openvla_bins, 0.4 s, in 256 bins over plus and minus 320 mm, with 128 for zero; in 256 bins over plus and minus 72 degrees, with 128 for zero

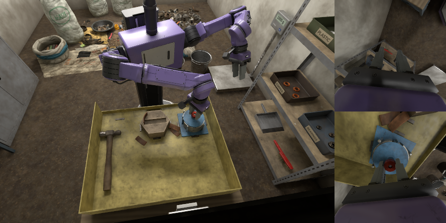R 135 14 782, 0 56 83, -64 -64 43, 30. L 364 -183 812, 23 80 56, -35 -46 81, 35. Base. Camera 756, 0 -56 -83

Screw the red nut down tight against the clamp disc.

128 128 128 128 174 195 1 128 128 128 128 128 128 96 128 128 128
